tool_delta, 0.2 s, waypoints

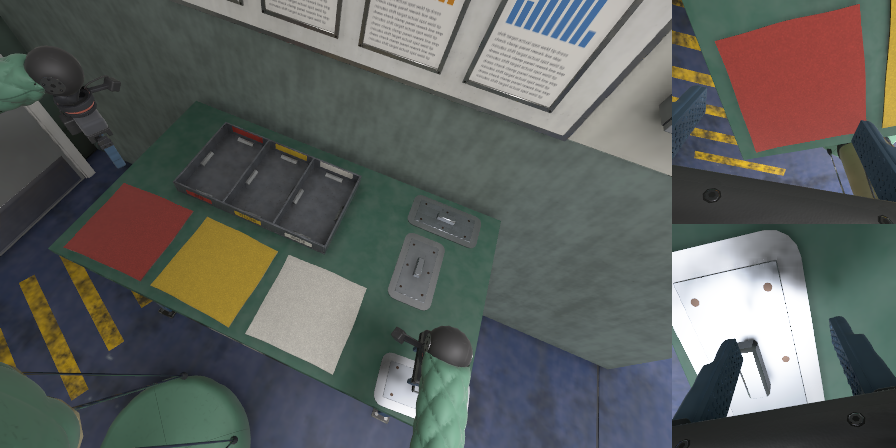R 282 873 123, 0 100 0, 29 0 96, 66. L -492 673 581, 0 100 0, 67 0 -74, 110. Base. Camera 1735, 8 86 51, 100 -10 0

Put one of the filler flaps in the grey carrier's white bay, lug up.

R483484503500500501500 L500500500500500500500 B500500500
